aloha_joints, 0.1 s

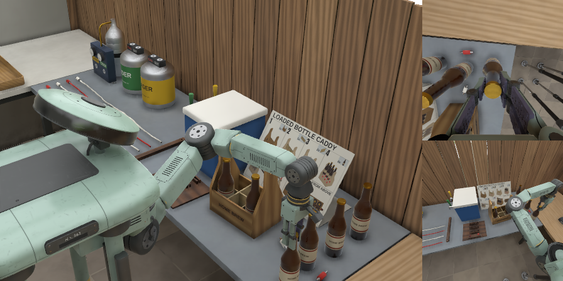R joints -22 110 79 104 68 96 1, 617 -256 210, 0 0 -100, -100 -8 0, 28. Torso joints 618. Base. Camera -289 -997 1261, 53 66 -53, 78 -62 0
[-0.390, 1.920, 1.373, 1.809, 1.181, 1.671, 0.021, 0.23, 0.618, 0.000, 0.000, 0.000]

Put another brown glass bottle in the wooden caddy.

[-0.390, 1.933, 1.358, 1.797, 1.167, 1.685, 0.025, 0.01, 0.619, 0.000, 0.000, 0.000]
